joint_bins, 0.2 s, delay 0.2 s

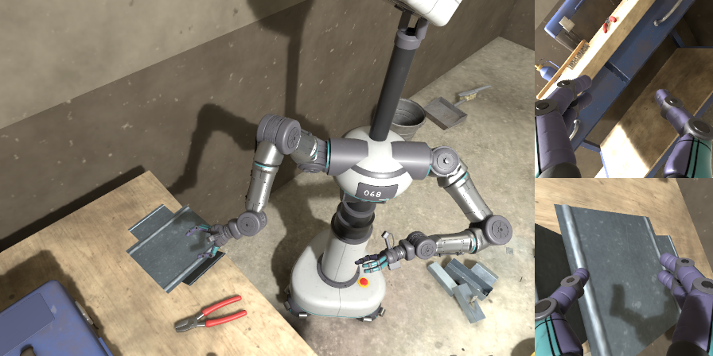R joints 155 22 -21 110 78 51 -1, 308 -482 76, 13 -85 -51, -67 -45 59, 53, tips 0 -33 96, 8 32 97, -8 31 97. L joints 51 44 105 128 28 16 -106, 300 -39 5, 35 -93 -13, -66 -14 -74, 48, tips 0 30 97, 8 -29 97, -8 -29 97. Torso joints 198. Camera 809 -272 945, -65 -3 -76, -6 100 1

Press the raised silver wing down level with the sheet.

124 154 122 93 132 112 123 200 128 128 128 128 128 128 128 128 128 128 128 128 128 128 128 128 149 128 128 128 128 128 128 128 128 128 128
